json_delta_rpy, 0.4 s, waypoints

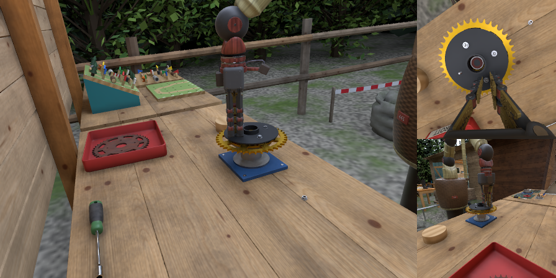R 732 145 129, 1 0 -100, -1 100 0, 19. Base. Camera 715 882 435, 12 -90 -41, -99 -10 -8

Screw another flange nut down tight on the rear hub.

{"arm": {"position": {"x": -0.3, "y": -0.3, "z": -0.2}, "rotation": {"roll": -0.2, "pitch": 0.0, "yaw": 20.5}, "grip": 0.00}, "base": {"forward": -0.1, "left": 0.0, "turn_left": 0.0}}
